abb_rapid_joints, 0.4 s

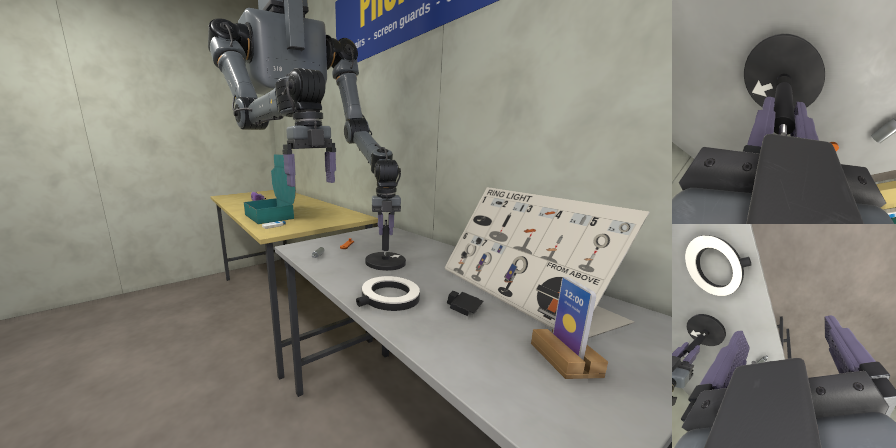R joints 33 -3 -4 66 1 -99 4, 610 -198 337, 0 0 -100, 0 -100 0, 94. L joints 15 -1 -16 57 -11 -72 -9, 475 140 119, 0 0 -100, -56 -83 0, 24. Torso joints 786. Base. Camera 1285 -511 417, -84 47 -25, 49 87 -3
T_ROB_R: MoveAbsJ [32.9,-2.6,-4.3,65.8,0.9,-98.8,4.1], vmax, fine, tool0;
T_ROB_R: g_MoveTo 94.0;
T_ROB_L: MoveAbsJ [14.9,-0.6,-15.6,57.4,-11.0,-71.6,-8.5], vmax, fine, tool0;
T_ROB_L: g_MoveTo 24.0;
Set_torso [786.0];
Set_base [0.0,0.0,0.0];

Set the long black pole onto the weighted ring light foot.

T_ROB_L: MoveAbsJ [15.2,-0.6,-16.2,56.3,-10.6,-70.6,-8.5], vmax, fine, tool0;
T_ROB_L: g_MoveTo 0.3;
